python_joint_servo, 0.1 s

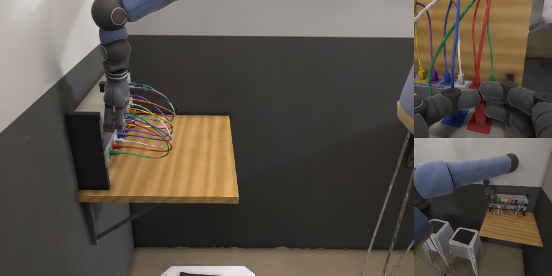R joints 94 42 -112 85 -75 -11 47, 869 -422 1059, 12 -24 -96, 6 97 -23, 1, tips 0 -15 159, 15 5 160, -15 12 162. Torso joints 930. Base. Camera 593 594 1557, 0 -88 -47, -100 -1 1
arm.servo_j([1.633, 0.734, -1.953, 1.491, -1.317, -0.192, 0.815])
arm.gripper.move(0.001)
arm.move_thumb(0.000, -0.015, 0.159)
arm.move_index(0.015, 0.005, 0.160)
arm.move_middle(-0.015, 0.012, 0.162)
torso.move(0.930)
base.move(0.000, 0.000, 0.000)

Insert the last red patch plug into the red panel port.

arm.servo_j([1.633, 0.731, -1.953, 1.482, -1.298, -0.204, 0.793])
arm.gripper.move(0.000)
arm.move_thumb(0.000, -0.006, 0.154)
arm.move_index(0.015, 0.000, 0.157)
arm.move_middle(-0.015, 0.003, 0.157)
